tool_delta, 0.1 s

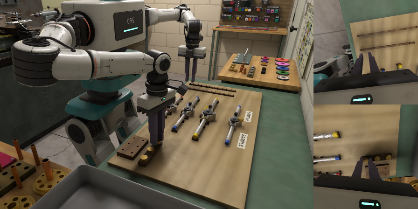R 0 435 622, 0 100 0, -65 0 -76, 20. L 171 405 1107, 0 100 0, 90 0 -43, 21. Base. Camera 483, 0 45 90, 100 0 0

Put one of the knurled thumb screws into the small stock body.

R498494477500500495492 L500500500 B500500500
